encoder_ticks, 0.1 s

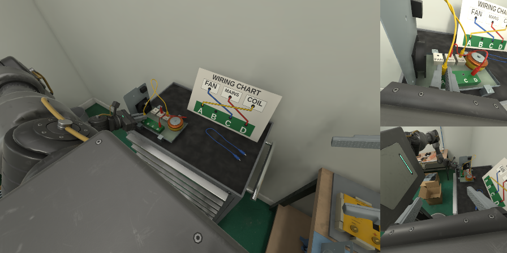R joints 68 41 -31 133 -65 33 -90, 348 -85 408, -26 87 -42, 95 30 3, 110. L joints 51 88 -133 101 59 0 -104, 381 574 66, 92 -15 -37, -16 -99 0, 11. Torso joints 919. Base. Head 39 51. Camera 110 48 649, 49 40 -78, 63 -78 0
2820,2520,1694,3565,1308,2418,1021,110,2633,3044,531,3200,2722,2052,866,11,919,0,0,2048,2492,2627

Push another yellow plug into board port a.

2825,2518,1694,3562,1307,2420,1023,110,2561,3041,605,3193,2720,2053,868,0,917,0,0,2048,2491,2626
